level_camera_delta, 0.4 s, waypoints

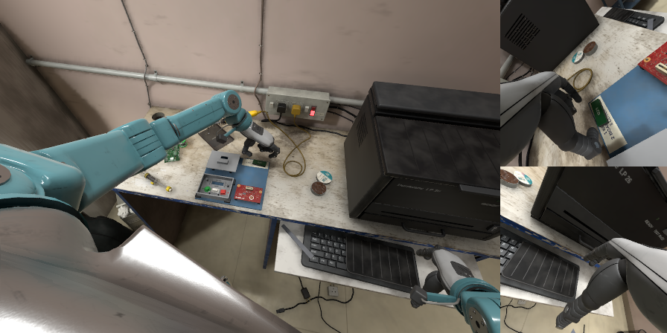R 381 558 105, 0 100 0, 52 0 85, 96, tips 15 -12 123, 21 106 124, 4 106 125. L 34 598 485, 0 100 0, -99 0 12, 35, tips 15 -13 111, 15 -81 112, 6 -44 74. Base. Head 31 53. Camera 626, 0 80 60, 100 0 0

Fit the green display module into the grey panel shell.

R500500500 L499521484500502500499t500500500i500499501m500500500 B500500500
